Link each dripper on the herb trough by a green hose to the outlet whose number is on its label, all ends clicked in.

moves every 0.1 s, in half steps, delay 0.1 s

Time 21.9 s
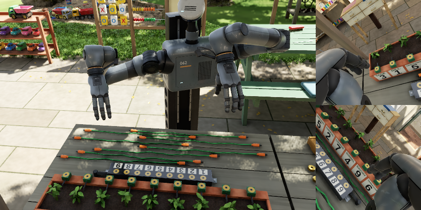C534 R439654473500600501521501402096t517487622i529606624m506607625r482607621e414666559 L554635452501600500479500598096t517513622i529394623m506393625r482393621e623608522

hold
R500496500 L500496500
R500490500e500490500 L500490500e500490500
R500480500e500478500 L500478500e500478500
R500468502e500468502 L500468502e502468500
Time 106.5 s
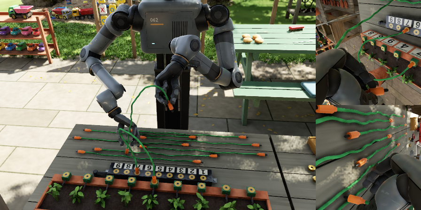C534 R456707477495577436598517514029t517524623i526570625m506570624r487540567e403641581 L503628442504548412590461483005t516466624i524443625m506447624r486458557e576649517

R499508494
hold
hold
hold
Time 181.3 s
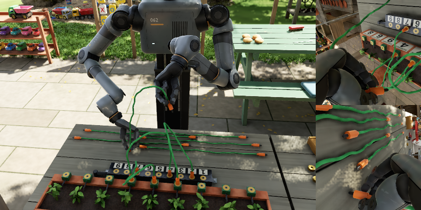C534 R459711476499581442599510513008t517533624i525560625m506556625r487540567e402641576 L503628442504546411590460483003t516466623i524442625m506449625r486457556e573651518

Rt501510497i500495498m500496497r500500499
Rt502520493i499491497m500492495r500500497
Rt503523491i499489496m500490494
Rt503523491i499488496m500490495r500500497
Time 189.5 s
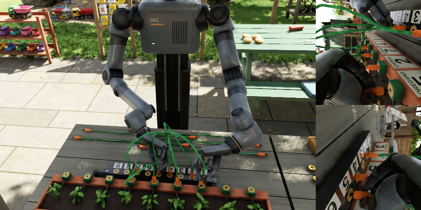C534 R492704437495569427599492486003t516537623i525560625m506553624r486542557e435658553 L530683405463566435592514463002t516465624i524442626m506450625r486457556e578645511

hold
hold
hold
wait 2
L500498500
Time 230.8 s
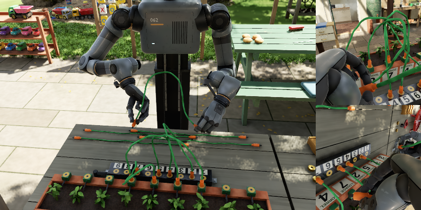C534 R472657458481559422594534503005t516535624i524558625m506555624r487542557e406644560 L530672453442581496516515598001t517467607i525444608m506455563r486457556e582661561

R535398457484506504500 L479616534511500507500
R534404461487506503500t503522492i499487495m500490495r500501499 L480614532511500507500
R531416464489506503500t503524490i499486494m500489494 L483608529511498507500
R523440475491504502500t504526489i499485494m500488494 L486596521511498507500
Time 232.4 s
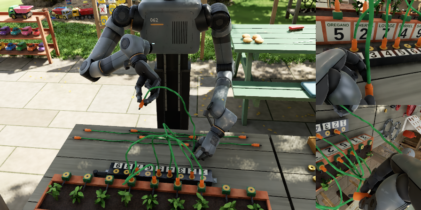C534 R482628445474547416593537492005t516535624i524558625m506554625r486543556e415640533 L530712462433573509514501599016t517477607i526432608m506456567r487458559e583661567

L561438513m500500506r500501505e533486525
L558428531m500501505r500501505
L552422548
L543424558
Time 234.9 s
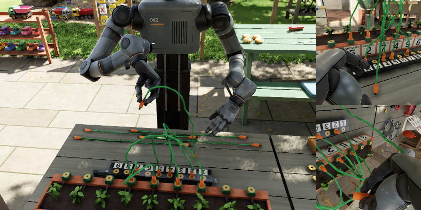C534 R482628446474547416593537492005t516535624i524558625m506554625r486543556e415640533 L549684478439579509526509596093t517508624i529399625m506397624r487460567e600650585

L487500501460546472500t500490500i499511500m500512500
L487502503460546472500t500489500i499512500m500512500e528488478
L487502503460548472500t500487500i499512500m500512500e526488478
L487502503458548471500t500488500i499512500m500512500
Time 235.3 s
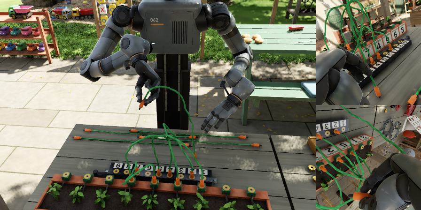C534 R482628445474547416593537492005t516535624i524558625m506554625r486543556e415640533 L547684478460592501559525576063t517493624i527416625m506413624r487460567e607647580

L489502503458546471500t500490500i499510500m500512500
L489502503460546470500t500491500i500505500m500507500
L491504504460548470500t500498500i500503500m500505500
L491504504460548472500t500497500m500503500
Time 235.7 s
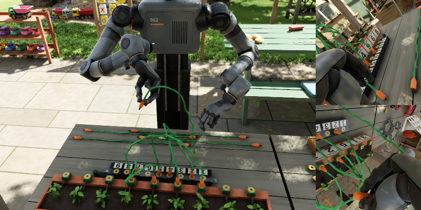C534 R482628445474547416593537492005t516535624i524558625m506554625r486543556e415640533 L545685478478596483587527542036t517480624i526428625m506427625r487460567e613643575

L488504505460548472500t500498499i500503499
L490504506460546470500t500489498i500506499m500505499r500500498
L491506504460546470500t500497500i500501500m500501500r500500499
L491506504460546472500t500492499i500503500m500504499r500500498e517484482
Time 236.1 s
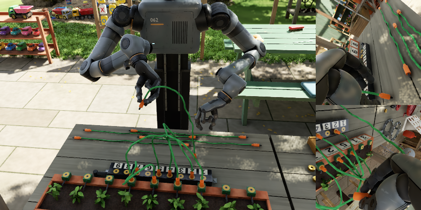C534 R482628445474547416593537492005t516535624i524558625m506554625r486543556e415640533 L543686478489591460599513502028t517475623i525432624m506430624r487460566e619638571

L489506501463544474500t500504501i500497501m500498501r500500501e513488482
L486504499466538477500
L479504493475528484500
L474502487486518488500i500499500m500499500
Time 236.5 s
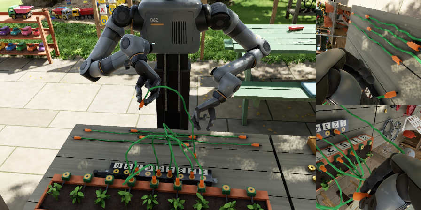C534 R482628445474547416593537492005t516535624i524558625m506554625r486543556e415640533 L541687478490579439595490470027t517474623i526431625m506431625r487460566e622636567

L471500483493508494500
L471500483
L477500486
L485500492
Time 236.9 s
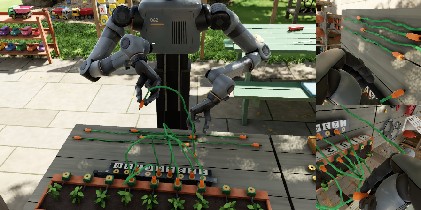C534 R482628445474547416593537492005t516535624i524558625m506554625r486543556e415640533 L535687474489575435591482464029t517476624i526430625m506430625r487460566e619639561

L493500496
hold
hold
L500524492503500505500
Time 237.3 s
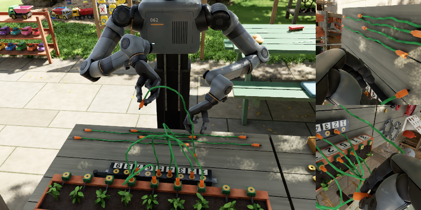C534 R482628445474547416593537492005t516535624i524558625m506554625r486543556e415640533 L533687473489575435592482464029t517476624i526430625m506430625r487460566e618641559

L500550482508498510500
L498566475509496513500
L496568474509498513500e480518481
L496558474506498510500
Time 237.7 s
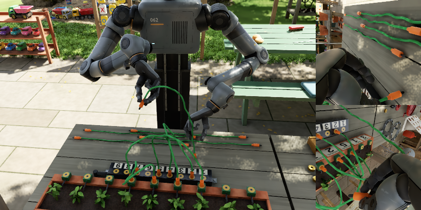C534 R482628446474547416593537492005t516535624i524558625m506554625r486543556e415640533 L533696470485577438593489464029t517476624i526430625m506430625r487460566e616642557

L495546478505498505500
L496530483
L497516487
L499506494
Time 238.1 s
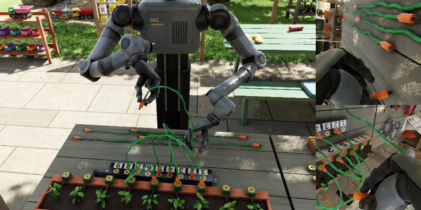C534 R482628445474547416593537492005t516535624i524558625m506554625r486543556e415640533 L532706465482578441594495465030t517476624i526430625m506430625r487460566e612645552

hold
hold
L499506494500500502500
L497514487t500496500i500504500m500503500
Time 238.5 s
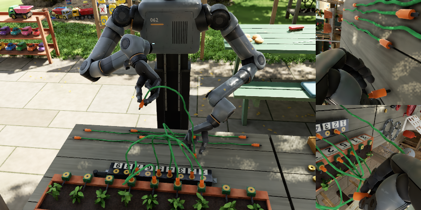C534 R482628445474547416593537492005t516535624i524558625m506554625r486543556e415640533 L532707464482578441594495465030t517476624i526430625m506430625r487460566e612646552

L495514486t500494500i499506500m500505500
L498508491m500505500
L499504498t500495500i499506500m500505500
Lt500495500i499506500m500505500
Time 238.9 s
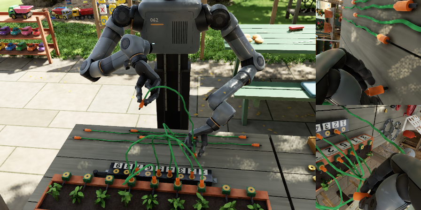C534 R482628445474547416593537492005t516535624i524558625m506554625r486543556e415640533 L531710462481578441594496465020t517471624i525435625m506434625r487460566e611646550

Lt500495500i499506500m500505500
Lt500495500i499506500m500506500
Lt500500499i500502500m500506500
Li500501499m500506500
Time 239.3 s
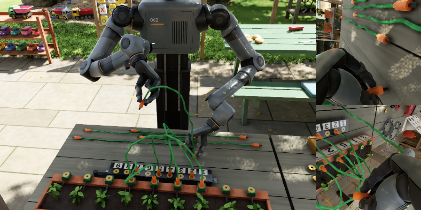C534 R482628445474547416593537492005t516535624i524558625m506554625r486543556e415640533 L531710462481578440594496465010t517467624i525441626m506440625r487460566e610646549

Lm500506500
Lt500492498i499506498m500502498
Lt501482495i499511497m500505496r500500498
Lt501482495r500500497
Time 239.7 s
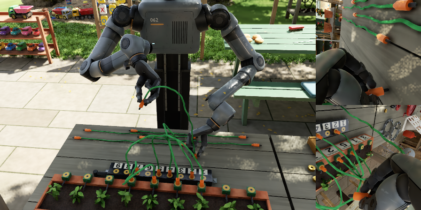C534 R482628445474547416593537492005t516535624i524558625m506554625r486543556e415640533 L531710462482578440594496465008t517468623i524442625m506445625r487460566e610646549

Lt502482494i499510496m500507496
Lt503481494i499511496m500508496r500500497
Lr500500497
R496502501 L500496500
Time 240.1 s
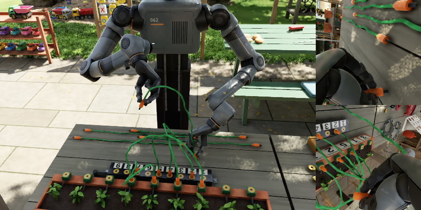C534 R482628445474547416593537492005t516535624i524558625m506554625r486543556e415640533 L531710462482578441594496465005t516466623i524444625m506444624r487460563e610646549

R473512502501498496500 L498476500498502501500r500500497
R448522502504496491500e473510549 L490456500497502503500
R429528503507494487500e468508562 L467452498499502506500
R423532504508494485500 L445456497499502506500r500499498
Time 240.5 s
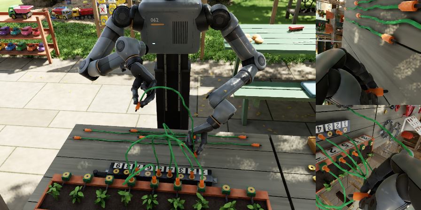C534 R477631445477549416594534494005t516535624i524558625m506554625r486543556e412641539 L530705462480577440593496464005t516465623i524443625m506444624r487460560e612646550

R421534501508494485500 L415468494499502506500
R420536499508494485500 L390478494499502506500e434542474
R419536501508492485500 L378484493499502506500r500499499e419544470
R421536501508492485500 L374486494499502506500t503479492i499513495m500510495r500499499e413538468
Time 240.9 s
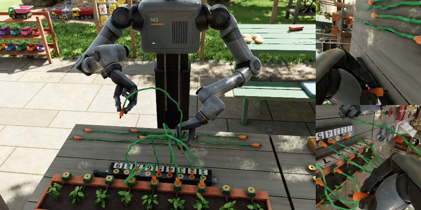C534 R460638446487556418597524500005t516535624i524558625m506554625r486543556e404640552 L513698461476576439593500463005t516465623i524443625m506444624r487459558e603651545

R421534501508494485500 L372484493497502505500t503478492r500499499
R421534501509494488500 L372484493497502505500t503475490i499515494m500511494
R423536502509494488500 L372486493499502506500t504474489m500512494
R423536502508494485500 L374488494499502506500
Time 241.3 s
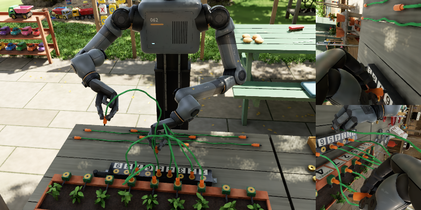C534 R443646446497562421599513506005t516535624i524558625m506554625r486543556e400638561 L486695459472574439592503462005t516465623i524443625m506444624r486457557e584657537

R421536501508492485500 L381490489499502506500e424492450
R421534501508492485500 L393494484499502506500e443476432
R423534502510494486500 L417504469497502505500e459464424
R426534500510494486500 L441514457497502505500e463462433
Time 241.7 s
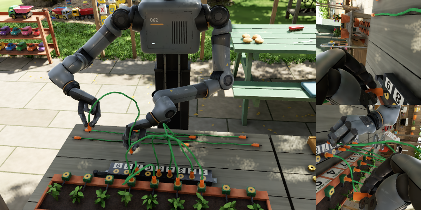C534 R427654447508566425599502512005t516535624i524558625m506554625r486543556e399637563 L460693456468572439592506460004t516465623i524443625m506444624r486457557e568656526

R430532499507494487500 L462520452499502506500e463466448
R440528502507494489500 L477520453499502506500e469470459
R454520501504496493500 L487516462499502504500e477478470
R471514501503498495500 L494510476e484484480
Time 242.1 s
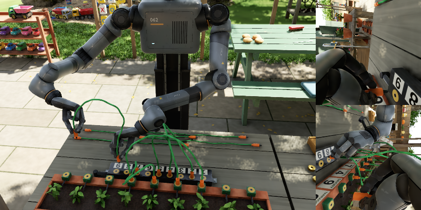C534 R412661447518568429598491516005t516535624i524558625m506554625r486543556e398636559 L450697447465570438591509459004t516465623i524443625m506444624r486457557e560648514

R487506501 L499506489
hold
L502500500
hold
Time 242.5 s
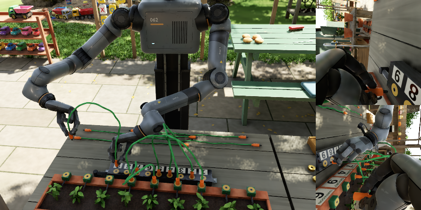C534 R408663447520569430598489517005t516535624i524558625m506554625r486543556e398635557 L449698443464570438590509458004t516465623i524443625m506444624r486457557e557646512

hold
L495508497
R500500500 L491514496
L490516498
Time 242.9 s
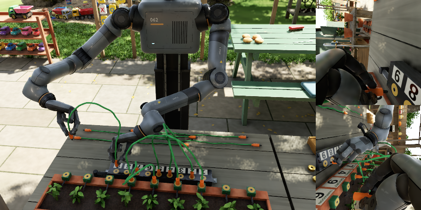C534 R408663447520569430598489517005t516535624i524558625m506554625r486543556e398635557 L449699443464570438590509458004t516465623i524443625m506444624r486457557e557646511

L492516498
L496512499
L498508500
L500508500
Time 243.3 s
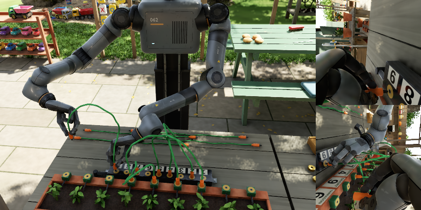C534 R408663447520569430598489517005t516535624i524558625m506554625r486543556e398635557 L447702442464570438590509458004t516465623i524443625m506444624r486457557e554645511

L500508500
L502510500
L502512500
L502512500
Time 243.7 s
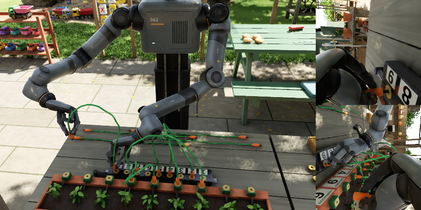C534 R408663447520569430598489517005t516535624i524558625m506554625r486543556e398635557 L447703442464569438590510458004t516465623i524443625m506444624r486457557e553645511

hold
hold
L504506499
L504500499
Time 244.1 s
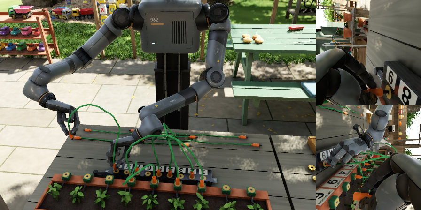C534 R408663447520569430598489517004t516535624i524558625m506554625r486543556e398635557 L447703443464569437590510458004t515465623i524444625m506444624r486457557e553645511

L502498499
L500494498
L500492500
hold
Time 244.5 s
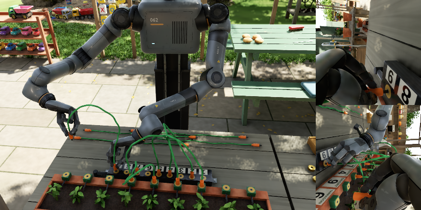C534 R408663447520569431598489517004t516535624i524558625m506554625r486543556e398635557 L447703442464570438590509458004t516465623i524443625m506444624r486457557e554645511

hold
hold
hold
L503498503
L507496504
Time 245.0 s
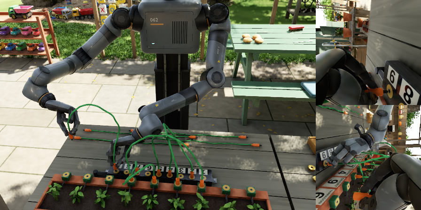C534 R408663447520569430598489517004t516535624i524558625m506554625r486543556e398635557 L447702442464570438590509458004t516465623i524443625m506444624r486457557e554645511

L505498503
L501504502
L500508502
L500508500
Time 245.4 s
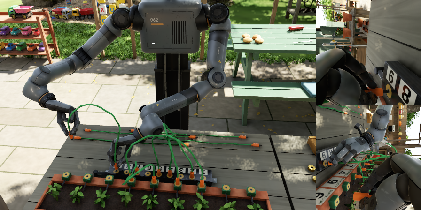C534 R408663447520569430598489517004t516535624i524558625m506554625r486543556e398635557 L448702443464570438590509458004t516465623i524443625m506444624r486457557e555645511

L500508500
L500510500
hold
L502506500
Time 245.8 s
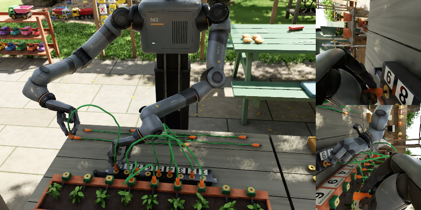C534 R408663447520569430598489517004t516535624i524558625m506554625r486543556e398635557 L448703443464569438590510458004t516465623i524443625m506444624r486457557e554645511

hold
hold
L503514497508502502500t506464482i498521490m500518490
L504522493511502505500t507459477i498525488m500521488
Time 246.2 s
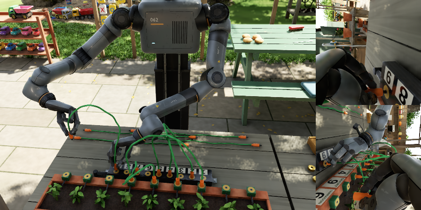C534 R408663447520569430598489517004t516535624i524558625m506554625r486543556e398635557 L448704443464570438590510458004t515465623i524444625m506444624r486457557e554645511

L507526489509500504500t508458476
L508530492
L511538490i498525488m500522487
L513544489
